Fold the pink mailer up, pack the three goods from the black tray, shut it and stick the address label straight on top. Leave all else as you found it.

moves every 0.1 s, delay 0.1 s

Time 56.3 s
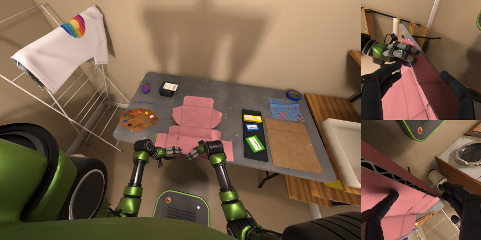C556 R520713326438578500444456430088t500446645i512551646m488550646e561658230 L495707322590543504457590490079t500549646i512453647m488453646e452656236

L476493524
Rt500478496 L500493532
Rt500479496 L515492536
L527492534
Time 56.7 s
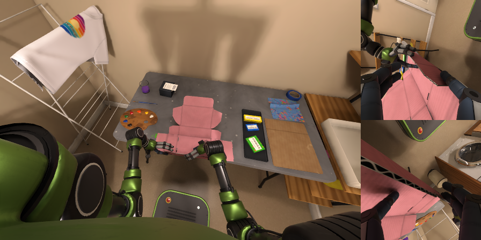C556 R521713326438579500444456430088t500446646i512551646m488551647e561658230 L484705328591539485460592497079t500549646i512453647m488453646e453658253

Rt500497500i500497500m500497500 L535493528
Rt500506500i500493500m500494500 L541496516
Rt500512500i500490500m500491500 L543499504t500499499
Rt500507500i500494500m500493500 L540501490t500498499
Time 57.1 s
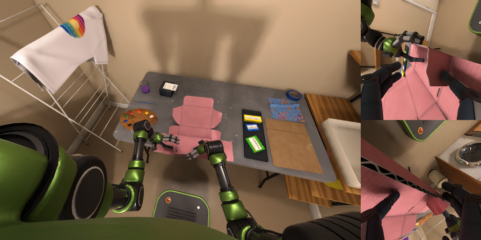C556 R521713326438579500443456430084t500449645i512548646m488551647e560658229 L494702337591539484460592497080t500550646i512453647m488453646e452658261

Rt500507501i500495500m500490500 L535502480
Ri500496500m500490500 L526503475t500498500
Rt500501501i500498500m500491500 L517503475
Rt500498501m500493500 L509503482
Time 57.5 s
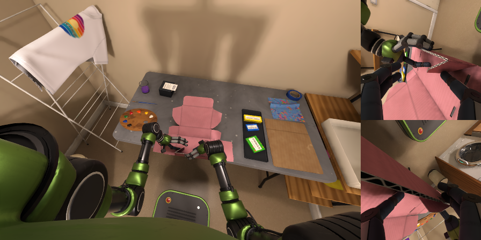C556 R521714326438579500443455431069t500458645i512541646m488548647e560658229 L506703332591540485460591497079t500549645i512453647m488453646e452658256

R499508495i500501500m500495500 L504502489500500499500
Rt500497501 L502501495t500500501
Rt500496501i500502500 L499501499
L493498511
